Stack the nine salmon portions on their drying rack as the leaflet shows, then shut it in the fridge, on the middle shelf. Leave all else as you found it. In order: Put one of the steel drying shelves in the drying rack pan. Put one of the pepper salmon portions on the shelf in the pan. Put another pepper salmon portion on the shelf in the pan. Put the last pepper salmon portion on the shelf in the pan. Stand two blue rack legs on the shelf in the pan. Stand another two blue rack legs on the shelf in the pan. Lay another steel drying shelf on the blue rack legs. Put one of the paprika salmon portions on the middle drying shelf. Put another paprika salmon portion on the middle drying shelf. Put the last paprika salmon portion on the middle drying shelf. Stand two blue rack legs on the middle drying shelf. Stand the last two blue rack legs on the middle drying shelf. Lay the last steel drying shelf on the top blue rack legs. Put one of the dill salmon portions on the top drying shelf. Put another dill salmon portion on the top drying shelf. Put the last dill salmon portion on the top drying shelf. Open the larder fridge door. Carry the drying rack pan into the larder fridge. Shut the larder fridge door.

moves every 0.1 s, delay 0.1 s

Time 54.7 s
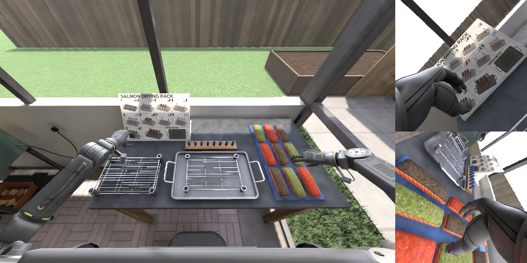C549 R633652329507595530407495536064t513501604i520578605m506577605r492533555l482533549e624575252 L418631349501592539486539409026t513480604i520441605m506441605r492467556l482467550e388600241 E500549

B502479518
B503469527
B504460536
B505452542
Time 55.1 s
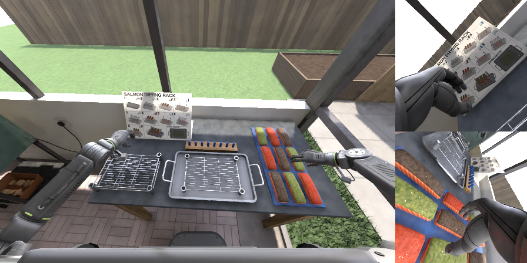C549 R633652330507595530407495536064t513501604i520578605m506577605r492533555l482533549e624576251 L419631349501592539486539409026t513480604i520441605m506441605r492467556l482467550e388600242 E500549

B506446547
B506442551
L500500500 B507440553
B507440553
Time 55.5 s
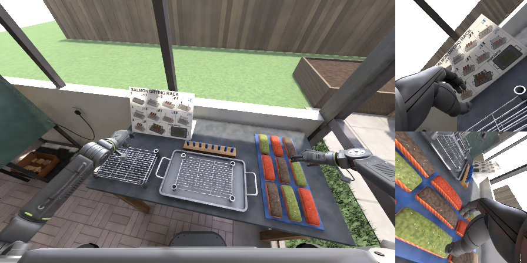C549 R632652330507595530407495536064t513501604i520578605m506577605r492533555l482533549e622576250 L418631349501592539486539409026t513480604i520441605m506441605r492467556l482467550e385600243 E500549

B507442551
B506446548
B505452543
B504459536
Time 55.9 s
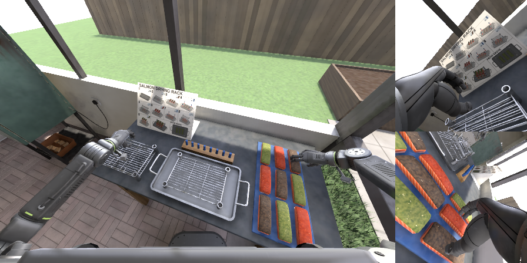C549 R632652330506595530407495536064t513501604i520578605m506577605r492533555l482533549e621576251 L418631350500592539486539409026t513480604i520441605m506441605r492467556l482467550e385600243 E500549

B503468528
B502478520
B501488511
hold
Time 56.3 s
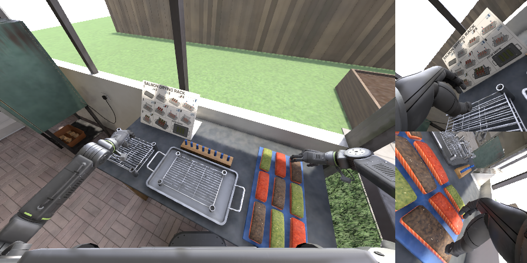C549 R632652329506595530407495536064t513501604i520578605m506577605r492533555l482533549e622575252 L417631349500592539486539409026t513480604i520441605m506441605r492467556l482467550e386600241 E500549

hold
hold
R500499499
hold
